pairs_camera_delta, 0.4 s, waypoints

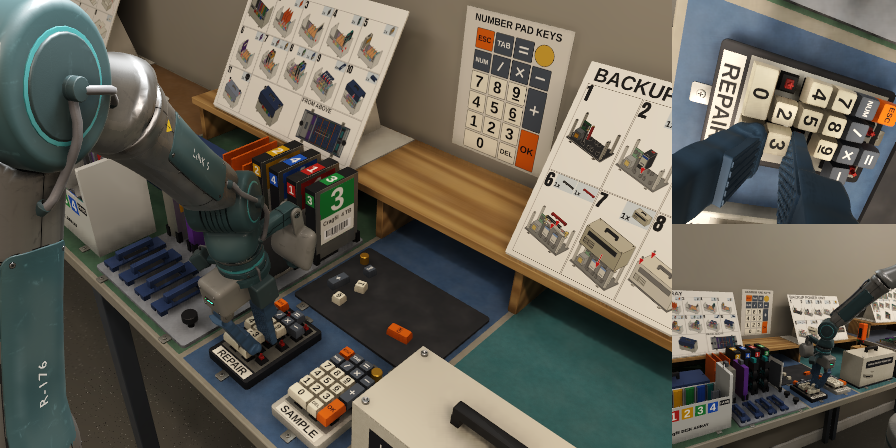R -104 160 919, 12 75 65, 70 -53 48, 14. Base. Camera 699, 0 -82 -57

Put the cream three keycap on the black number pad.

position x=+0 y=+3 z=+2 rotation rx=+0.3 ry=+0.2 rz=-0.3 grip=+15 | base forward=+0 left=+0 turn_left=+0.0
